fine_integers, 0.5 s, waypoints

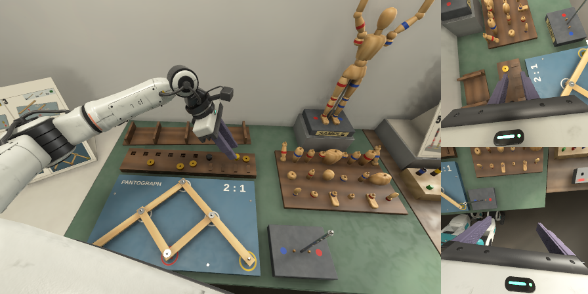R 280 -342 300, 0 0 -100, 0 -100 0, 128. L 507 87 116, 7 -48 -88, -99 -15 0, 36. Base. Head 16 50. Camera 144 21 564, 62 18 -76, 28 -96 0
28001,-34208,29997,31404,0,9,12800,50680,8709,11636,20958,-17971,5355,3551,0,0,0,2809,8684

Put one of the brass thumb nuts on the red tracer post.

28007,-34203,29961,31416,-1,0,12800,54376,4564,8663,17089,-20952,4592,3551,-8,-2,1,2805,8681
